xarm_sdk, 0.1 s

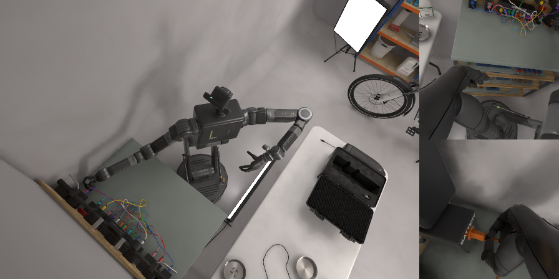R 111 -884 30, 45 -37 -82, -80 -58 -17, 0, tips 18 39 105, 19 52 107, 7 45 63, -10 43 56, -22 42 51. L 235 133 258, -63 -41 -66, -71 65 27, 96, tips 15 12 123, 21 -106 124, 4 -106 125, -13 -107 122, -28 -104 102. Base. Camera 753 -457 1720, -43 24 -87, 28 95 13
right.set_servo_cartesian([110.7, -884.3, 30.4, -167.9, -33.5, -60.9])
right.set_gripper_position(0)
right.move_thumb(17.6, 39.2, 105.3)
right.move_index(19.1, 52.1, 107.2)
right.move_middle(6.8, 45.0, 62.7)
right.move_ring(-10.5, 42.8, 55.9)
right.move_little(-21.8, 41.7, 51.1)
left.set_servo_cartesian([235.4, 133.2, 257.9, 158.1, -44.4, -116.9])
left.set_gripper_position(850)
left.move_thumb(15.0, 12.0, 123.1)
left.move_index(21.1, -105.7, 124.2)
left.move_middle(4.0, -106.2, 125.3)
left.move_ring(-12.5, -106.9, 121.5)
left.move_little(-28.1, -104.4, 102.2)
base.move(0.0, 0.0, 0.0)

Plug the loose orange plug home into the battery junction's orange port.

right.set_servo_cartesian([109.7, -883.1, 30.8, -168.1, -33.4, -60.7])
right.set_gripper_position(1)
right.move_thumb(19.1, 49.0, 100.4)
right.move_index(21.9, 40.6, 101.3)
right.move_middle(6.8, 45.1, 62.7)
right.move_ring(-10.7, 43.2, 55.7)
right.move_little(-21.1, 40.8, 51.7)
left.set_servo_cartesian([235.1, 133.1, 258.0, 158.1, -44.5, -116.9])
base.move(-0.2, 0.1, 0.0)
